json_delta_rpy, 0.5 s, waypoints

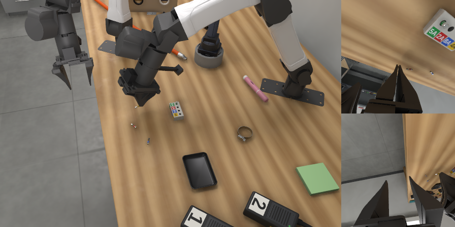R 346 -298 75, 37 32 -87, -61 79 3, 54. L 318 -116 39, 28 -35 -89, 65 76 -9, 4. Camera 864 160 663, -64 -22 -74, -35 94 2

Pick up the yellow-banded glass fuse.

{"right": {"position": {"x": -35.0, "y": 79.3, "z": 30.5}, "rotation": {"roll": -2.5, "pitch": -0.9, "yaw": 0.0}}, "left": {"position": {"x": 16.6, "y": 35.0, "z": 49.4}, "rotation": {"roll": -0.6, "pitch": 19.9, "yaw": 22.6}, "grip": 0.00}}
